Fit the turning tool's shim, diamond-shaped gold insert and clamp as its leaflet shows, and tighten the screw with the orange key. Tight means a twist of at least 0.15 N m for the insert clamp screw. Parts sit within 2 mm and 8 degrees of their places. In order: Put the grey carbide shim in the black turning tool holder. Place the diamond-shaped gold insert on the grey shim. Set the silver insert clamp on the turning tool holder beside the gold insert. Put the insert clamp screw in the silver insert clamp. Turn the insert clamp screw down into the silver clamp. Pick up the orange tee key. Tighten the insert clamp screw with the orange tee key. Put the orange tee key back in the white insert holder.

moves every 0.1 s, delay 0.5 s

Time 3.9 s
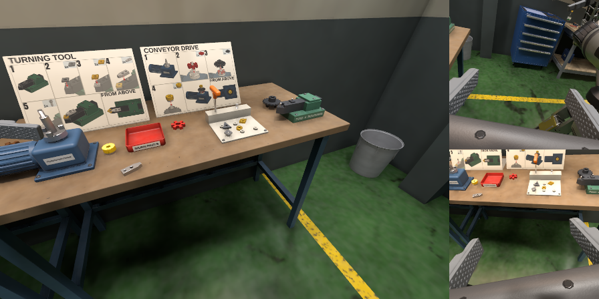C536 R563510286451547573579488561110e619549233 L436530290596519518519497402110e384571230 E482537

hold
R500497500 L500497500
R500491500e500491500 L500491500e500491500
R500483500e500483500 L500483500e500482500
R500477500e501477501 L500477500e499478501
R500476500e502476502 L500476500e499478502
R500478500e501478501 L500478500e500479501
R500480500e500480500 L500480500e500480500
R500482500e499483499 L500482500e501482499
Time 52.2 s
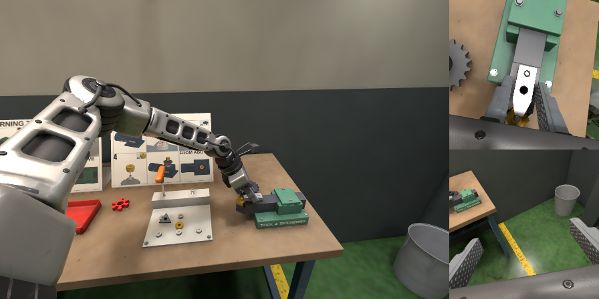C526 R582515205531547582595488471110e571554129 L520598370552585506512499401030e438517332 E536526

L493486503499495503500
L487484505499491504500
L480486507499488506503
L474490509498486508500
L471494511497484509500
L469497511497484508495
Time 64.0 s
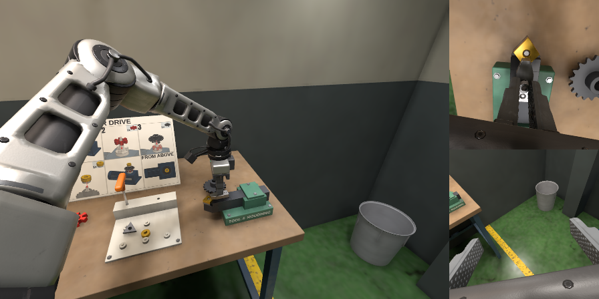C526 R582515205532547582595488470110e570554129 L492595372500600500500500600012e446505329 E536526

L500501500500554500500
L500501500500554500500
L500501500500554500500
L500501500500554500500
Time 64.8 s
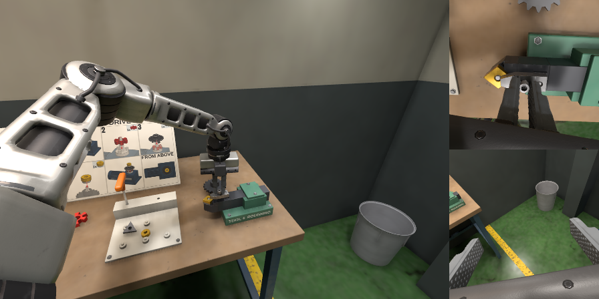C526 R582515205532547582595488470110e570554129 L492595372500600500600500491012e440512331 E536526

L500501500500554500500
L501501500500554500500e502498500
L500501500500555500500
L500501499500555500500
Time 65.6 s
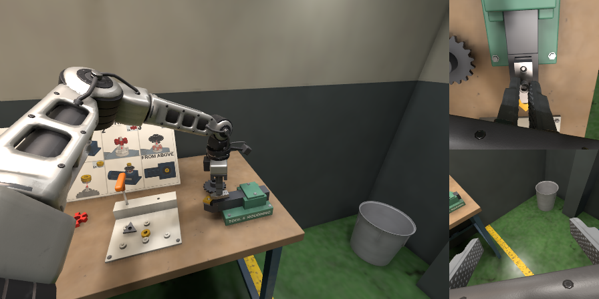C526 R582515205532547582595488470110e570554129 L492596372500600500481500402012e440513331 E536526

L500501499500555500500
L500501499500553501500
L500501499500547501500
L500501499499538500500
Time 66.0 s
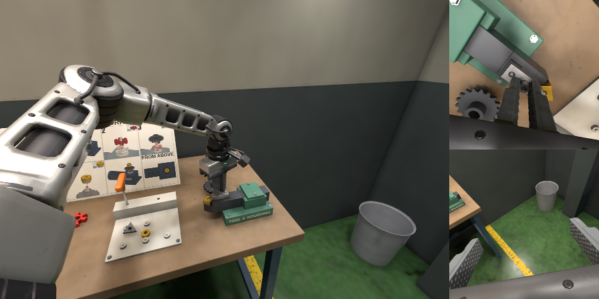C526 R582515205532547582595488470110e570554129 L492596372500600501415500448012e439513331 E536526

L500501499499522500500
L500501499500508500500
hold
hold
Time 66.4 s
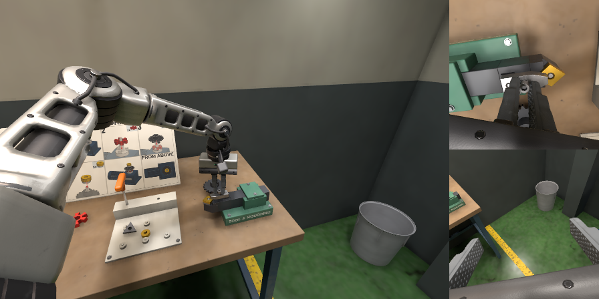C526 R582515205532547582595488470110e570554129 L492596372500600501404500526012e439513331 E536526

L500501499499499500515
L500501499499499500509
hold
hold
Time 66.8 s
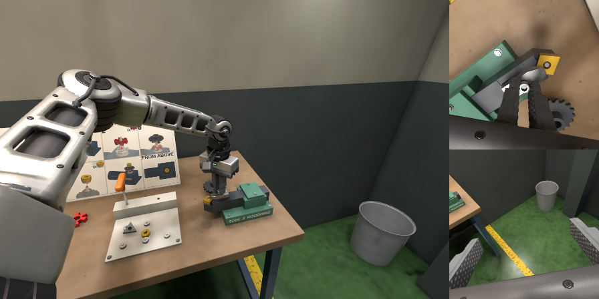C526 R582515205532547582595488470110e570554129 L492596372501600501415500553012e438514331 E536526

L500500501500491500500
L500500501500477500500
L500499500500463500500e507491499
L500499500500453501500
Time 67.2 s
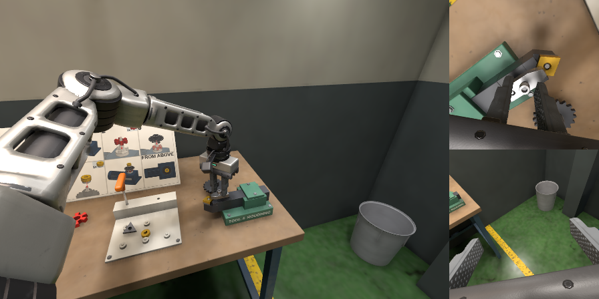C526 R582515205532547582595488470110e570554129 L492596372500600500415500552025e438514331 E536526

L500500500500448501500
L500500500501446500500
L500500500500446500500
L501499500500446500500e503496499
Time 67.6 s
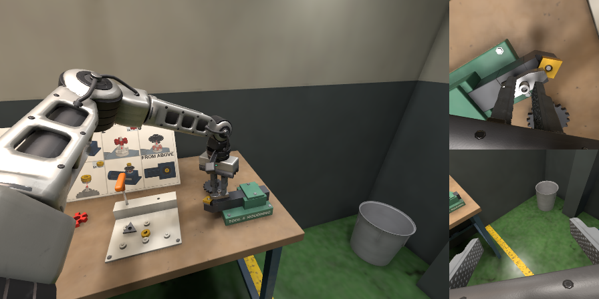C526 R582515205532547582595488470110e570554129 L492596372500600500405501530021e440512331 E536526

L500500500500445500500
L499501500500445500500
L500500500500446500500
L501499500500446500500
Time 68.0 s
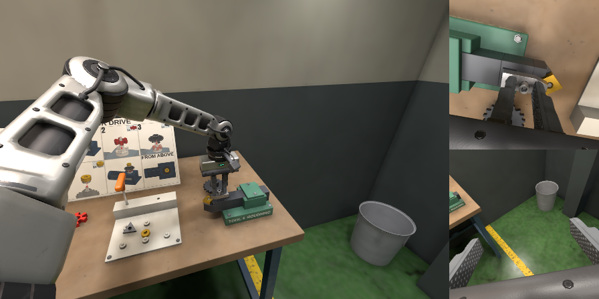C526 R582515205532547582595488470110e570554129 L492596372500600500412500453021e443508330 E536526

L500500500500446500500e502498499
L500500500501446500500e498501500
L499500500500446500500e498501500
L500499500500446500500e501499500
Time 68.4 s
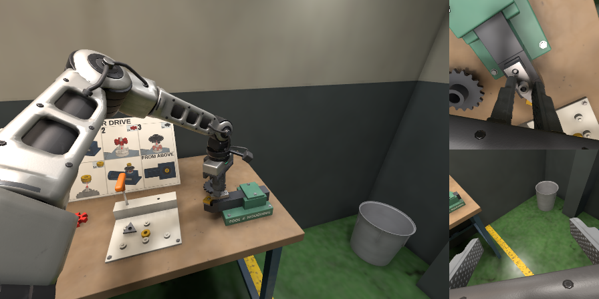C526 R582515205532547582595488470110e570554129 L492596372500600500476500403021e446506329 E536526

L500500500500445500500e500500500
L501500500500446500500e501500500
L500500500500446500500e499501500
L500500500500446500500e499500500
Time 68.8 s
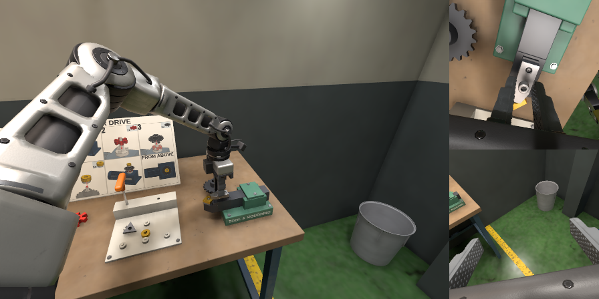C526 R582515205532547582595488470110e570554129 L492596372500600500556500417021e446505329 E536526

L500500500500446500500e500499500
L500500500500445500500e501499500
L500500500500445500500e501499500
L500499500500446500500e499501500
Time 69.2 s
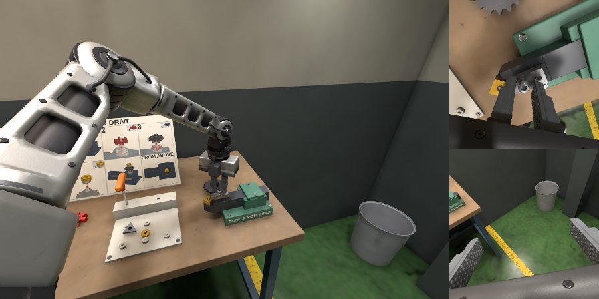C526 R582515205532547582595488470110e571554129 L492596372500600500599500485021e446505329 E536526

L500500500500446500500e500500500
L500500500500446500500e500500500
L500500500500450500500
L499500500499457500500
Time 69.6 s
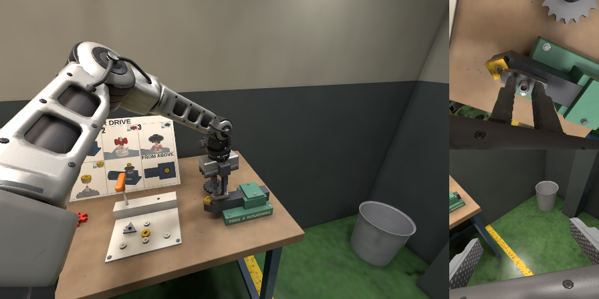C526 R582515205532547582595488470110e570554129 L492596372500600500583500555021e446505329 E536526

L500500500500471500500e504497499
L500500500500487500500
hold
hold
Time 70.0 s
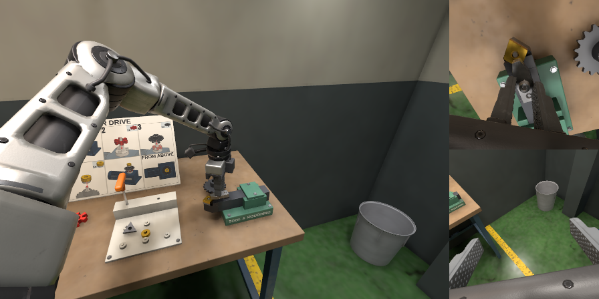C526 R582515205532547582595488470110e570554129 L492595372500600500506500600021e447504329 E536526

hold
L500500500500500500486
hold
hold
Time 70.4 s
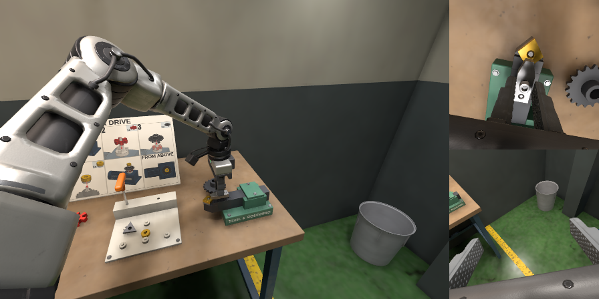C526 R582515205532547582595488470110e570554129 L492595372500600500470500596021e448503328 E536526

hold
L500500500500509500500
L500500500500523500500
L500500499500537500500
L500500499500547500500
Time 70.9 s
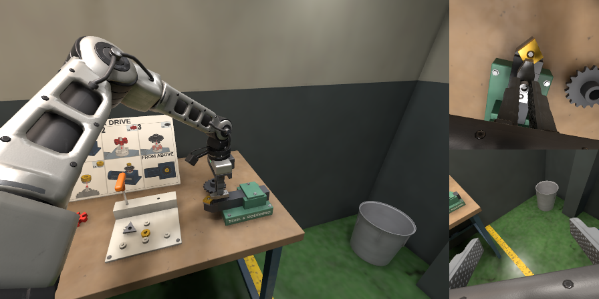C526 R582515205532547582595488470110e570554129 L492595372500600500470500596012e448503328 E536526

L500500499500552500500
L500500499500554500500e491510503
L500500499500554500500
L500500499500554500500
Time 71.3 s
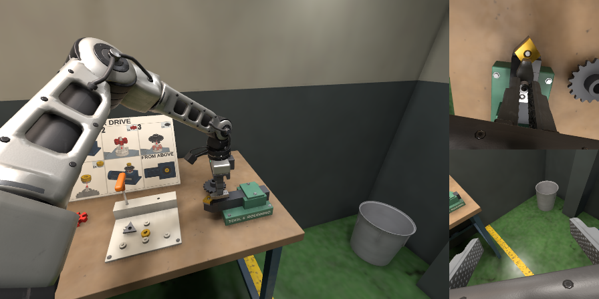C526 R582515205532547582595488470110e570554129 L492595372500600500494500600012e446504329 E536526

L500500499500555500500
L500500499500555500500e493509502
L500500499500554500500
L500500499500554500500
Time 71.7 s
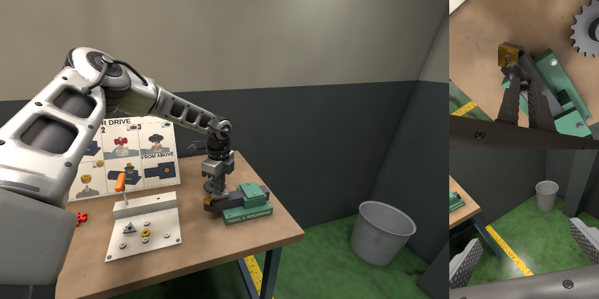C526 R582515205532547582595488470110e570554129 L492595372500600500567500574012e443508330 E536526

L500500499500554500500
L500500499500554500500
L500500499500554500500
L500500499500555500500e503497500
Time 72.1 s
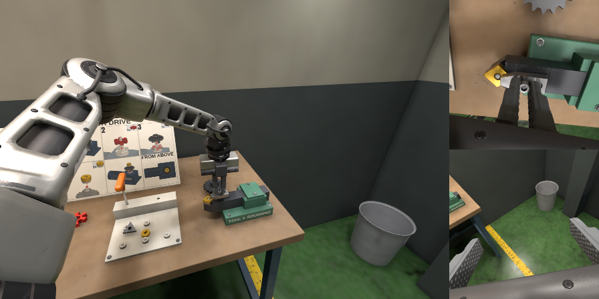C526 R582515205532547582595488470110e570554129 L492596372500600500600500499012e440511330 E536526

L500500499500555501500
L500500499500554501500
L500500500499554500500e501499500
L500500500499554500500
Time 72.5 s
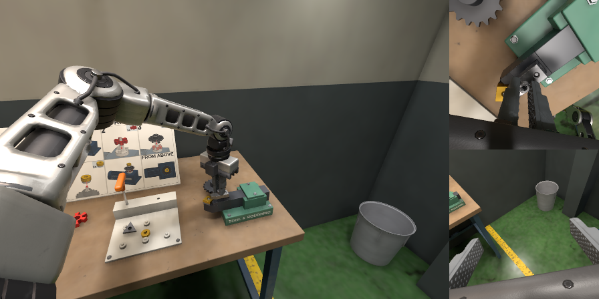C526 R582515205532547582595488470110e570554129 L492596372500600500567500426012e439513331 E536526

L500500500500554500500
L500500500500555500500e500499499
L500500500500555500500
L500500500500554500500
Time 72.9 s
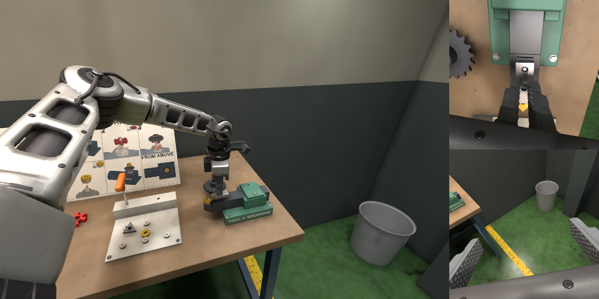C526 R582515205532547582595488470110e570554129 L492596372500600500490500401012e440512331 E536526

L500500500500554500500e501498500
L500500500500554500500
L500500500500550500500
L500500500500543500500
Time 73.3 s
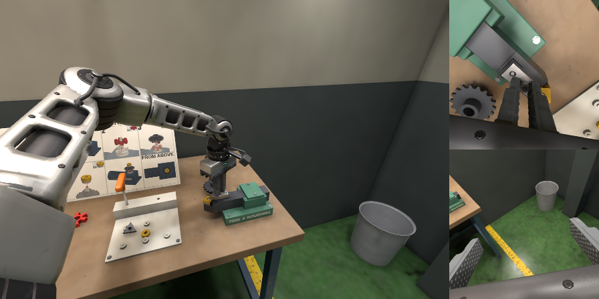C526 R582515205532547582595488470110e571554129 L492596372500600500419500441012e440513331 E536526

L500500500500530500500
L500500500500513500500
hold
hold
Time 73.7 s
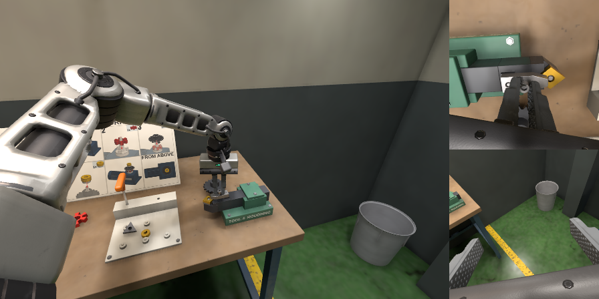C526 R582515205532547582595488470110e570554129 L492596372500600500402500519012e439513331 E536526

L500500500500500500515
L500500500500500500509
L500500500500497500500
L500500500500484500500
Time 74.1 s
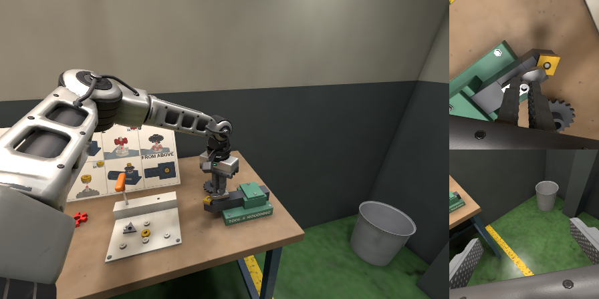C526 R582515205532547582595488470110e570554129 L492596372500600500415500552012e439514331 E536526

L500500500500470500500
L501500500500458500500
L501500500500450500500e503496499
L500500500500446500500
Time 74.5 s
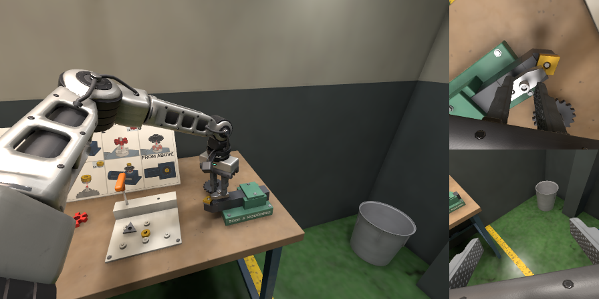C526 R582515205532547582595488470110e570554129 L492596372500600500414500552021e439514331 E536526

L499500500500445500500
L500500500500446500500
L500500499500446500500
L500500500500446500500
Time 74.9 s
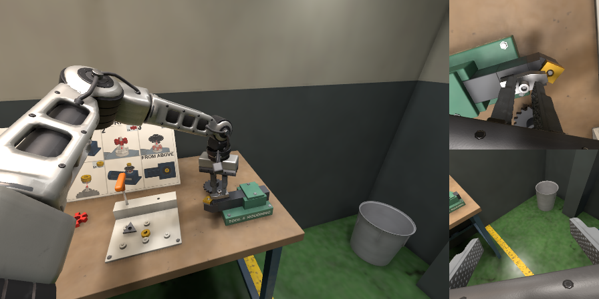C526 R582515205532547582595488470110e570554129 L492596372500600500400500503021e440512331 E536526

L500500500500446500500e506494499
L500500500500445500500
L500500500500446500500
L500500500500446500500e505495498
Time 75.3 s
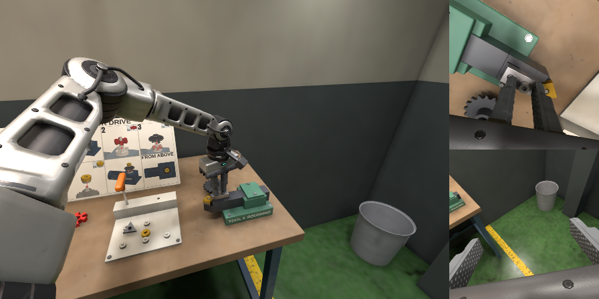C526 R582515205532547582595488470110e570554129 L492596372500600500431500428021e443508330 E536526

L500500500500446500500e502498499
L500500500500446500500e500500500
L500499500500446500500e501499500
L500500500500445500500e498501500
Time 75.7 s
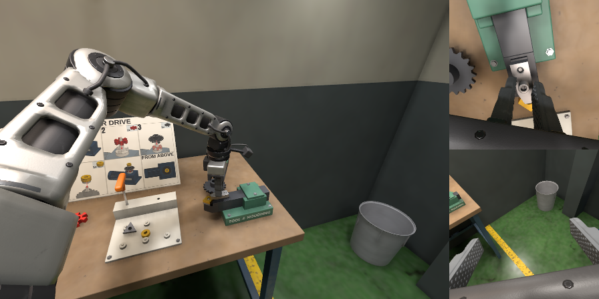C526 R582515205532547582595488470110e570554129 L492596372500600500507500400021e446505329 E536526

L500500500500445500500e500500500
L500500500500446500500e500500500
L501499500500446500500e499501501
L500500500500446500500e500500500
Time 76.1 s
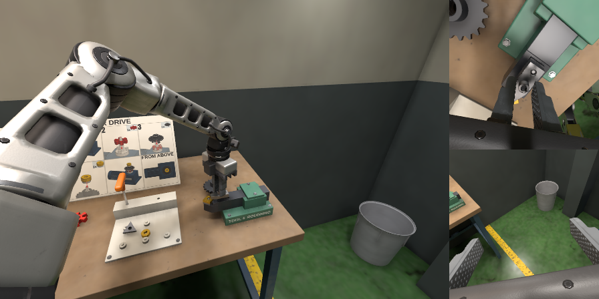C526 R582515205532547582595488470110e570554129 L492596372500600500578500438021e447505329 E536526

L500501500500446500500e501500500
L500500500500446500500e502499500
L500500500500445500500e500500500
L500500500500445500500e500500500
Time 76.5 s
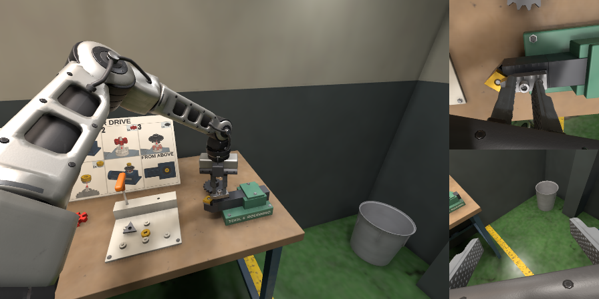C526 R582515205532547582595488470110e570554129 L492596372500600500599500517021e446505329 E536526

L499500500499447500500e499501500
L500500500500454500500
L500500500500463500500
L501500500500479500500
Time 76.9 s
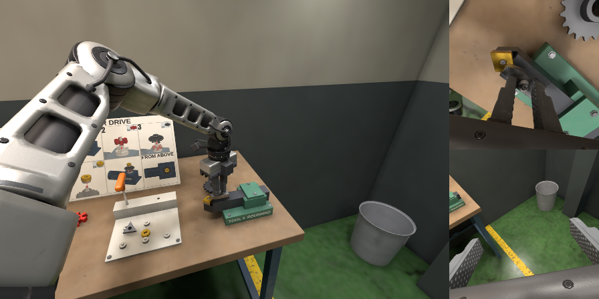C526 R582515205532547582595488470110e570554129 L492596372500600500554500584021e446505329 E536526

L500500500500493500500
hold
hold
L500500500500501500487
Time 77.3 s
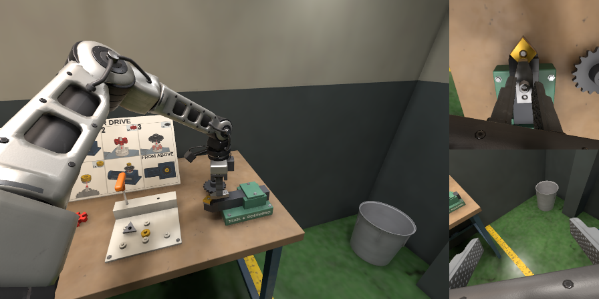C526 R582514205532547582595488470110e571554129 L492596372500600500482500598021e448503328 E536526

hold
hold
hold
L500500499500502500500
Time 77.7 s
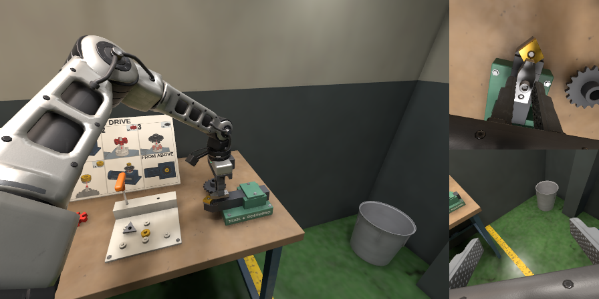C526 R582514205532547582595488470110e571554129 L492596372500600500470500595021e448503328 E536526

L500500499500515500500e494505502
L500500499499530500500
L500500499499543500500
L500500499500551500500
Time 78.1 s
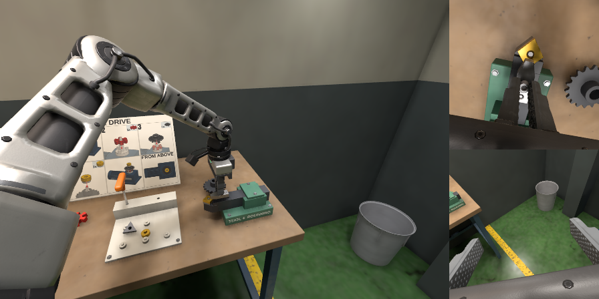C526 R582514205532547582595488470110e571554129 L492596372500600500471500596012e448503328 E536526

L500500499500554500500
L500500500500554500500
L500500500500554500500e492510503
L500500500500554500500
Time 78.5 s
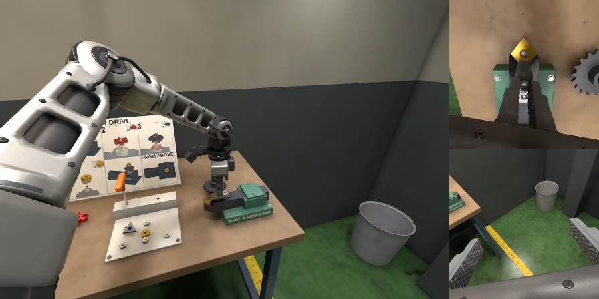C526 R582515205532547582595488470110e571554129 L492596372500600500512500599012e446505329 E536526

L500500500500554500500
L500500500500554500500
L500500500500554500500e494509502
L500500500500555500500e497505501
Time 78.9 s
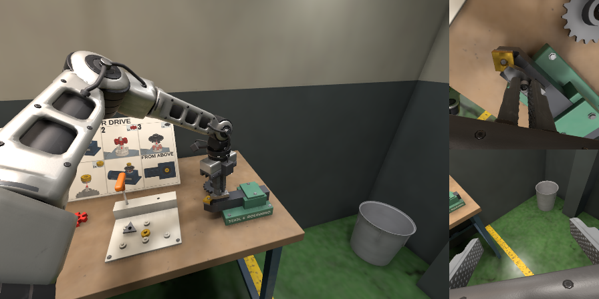C526 R582515205532547582595488470110e570554129 L492596372500600500581500558012e442509330 E536526

L500500500500555500500
L500500500500554500500
L501500500500554500500e501499500
L501500500500554500500
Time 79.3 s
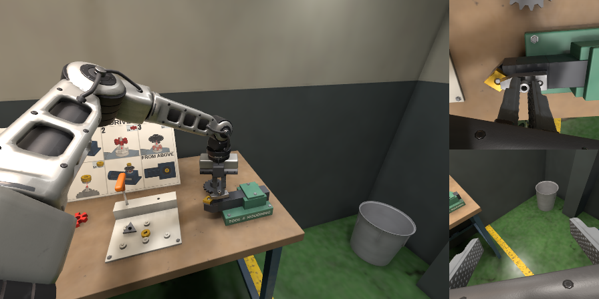C526 R582515205532547582595488470110e570554129 L492596372500600500598500479012e440513331 E536526

L501500500500554500500
L501500500500555500500e501498499
L501500500500555500500
L501500499500554500500
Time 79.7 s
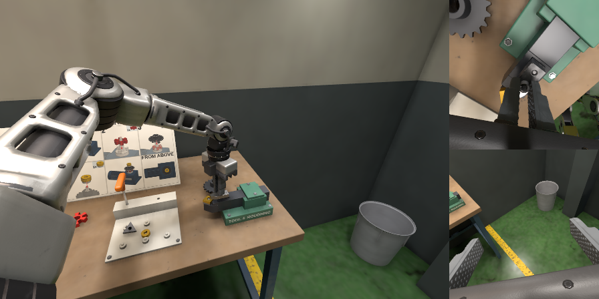C526 R582515205532547582595488470110e570554129 L492596372500600500550500413012e440513331 E536526

L501500499499554500500e501499500
L501500499499555500500
L501501499500554500500e500499500
L501500499500554500500
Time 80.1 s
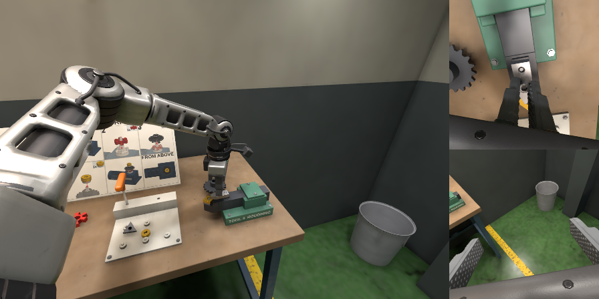C526 R582515205532547582595488470110e571554129 L492596372499600500479500402012e440512331 E536526

L501501499499555500500
L500501499499553500500
L500501499499546500500
L500501499499537500500
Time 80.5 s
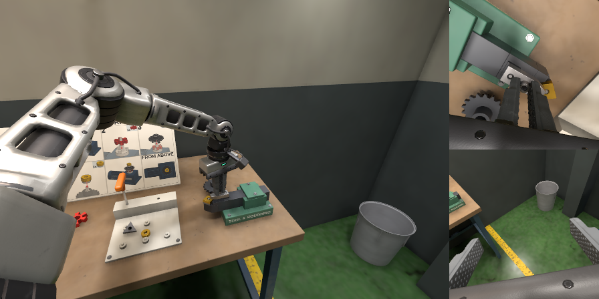C526 R582515205532547582595488470110e570554129 L492596372500600501409500458012e440513331 E536526

L500500499500521500500
L500500499500507500500
hold
hold
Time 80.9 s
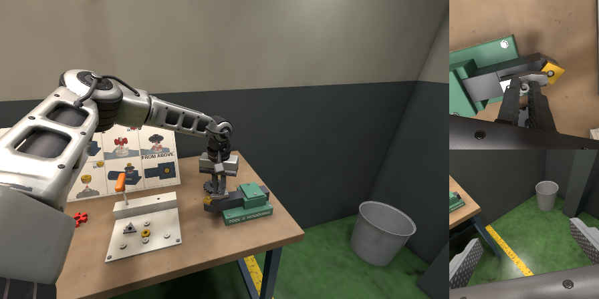C526 R582515205532547582595488470110e570554129 L492596372500600501406500535012e439514331 E536526

L500500499499500500515
L500500499499500500509
hold
hold
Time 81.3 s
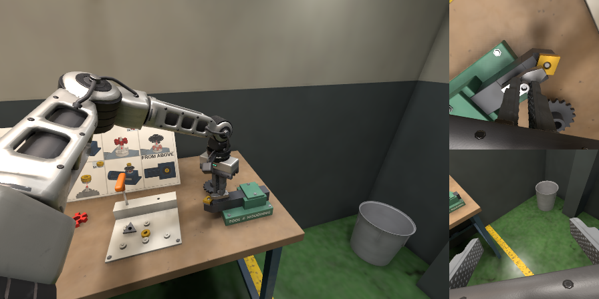C526 R582515205532547582595488470110e570554129 L492596372500600501415500552012e438515331 E536526

L500501501500497500500
L500500500500484500500
L500500500500470500500e505491498
L500500500500458500500
L500499500501450500500
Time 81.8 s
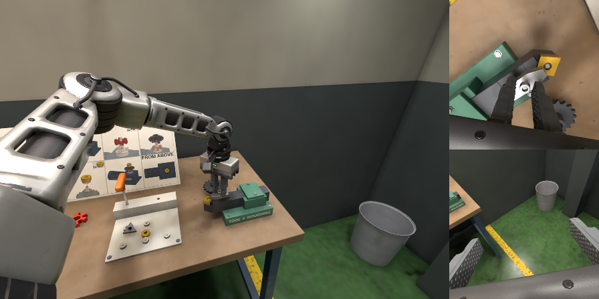C526 R582515205532547582595488470110e570554129 L492596372500600500415500552021e438515331 E536526

L500500500500447500500
L500500500500446500500
L500500500500445500500
L501499500500446500500
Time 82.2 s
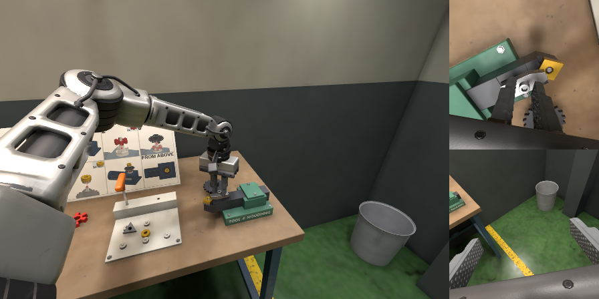C526 R582515205532547582595488470110e570554129 L492596372500600500403500522021e440512331 E536526

L500500500500446500500e505495499
L500500501500446500500
L500500500500446500500
L500499500500446500500e506494498
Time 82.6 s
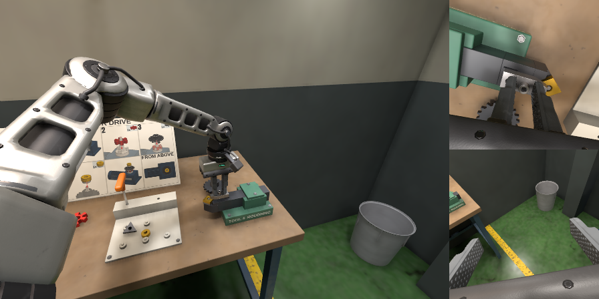C526 R582515205532547582595488470110e570554129 L492596372500600500417500444021e443508330 E536526

L500500499500446500500e500499499
L499500500500445500500e499500500
L500500500500445500500e499500500
L500499500500446500500e501499500
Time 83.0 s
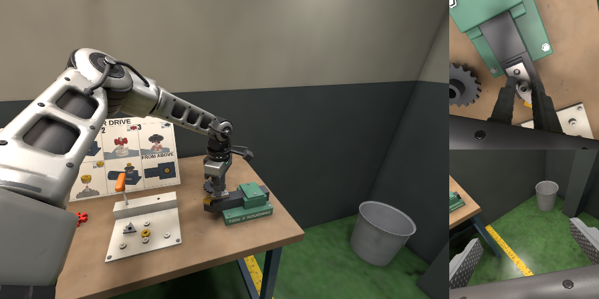C526 R582515205532547582595488470110e570554129 L492596372500600500485500401021e446505329 E536526

L500500500500446500500e500500500
L500500500500446500500e499501500
L500500500500446500500e500500500
L500500500500446500500e499500500
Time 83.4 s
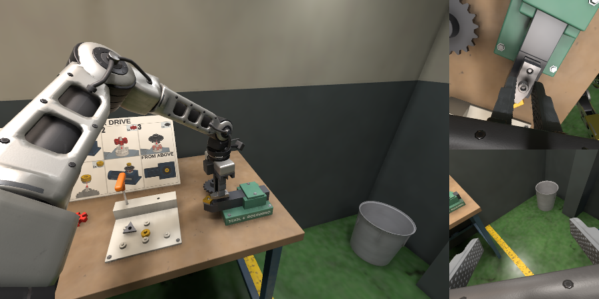C526 R582515205532547582595488470110e570554129 L492596372500600500564500423021e447505329 E536526

L500500500500445500500e500500500
L500500500500445500500e500500500
L500499500500446500500e501499500
L500500500499446500500e501500500
